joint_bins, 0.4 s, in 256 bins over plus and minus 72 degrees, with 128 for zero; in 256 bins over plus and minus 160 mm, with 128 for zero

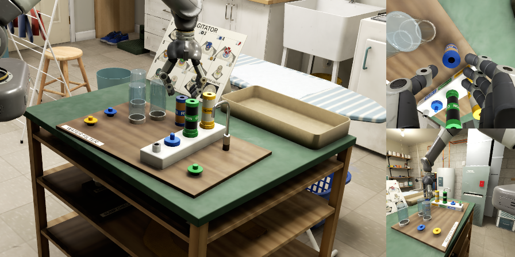R joints -28 48 -3 80 -14 60 15, 640 286 147, 0 0 -100, 99 -12 0, 51, tips 0 -38 176, 30 36 178, 0 36 178, -30 36 178. Torso joints 880. Base. Camera 280 -1326 754, 22 88 -41, 97 -22 5

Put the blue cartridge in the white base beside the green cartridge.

128 133 128 127 129 123 130 87 128 128 128 128 128 128 128 128 128 128 128 128 128 128 128 128
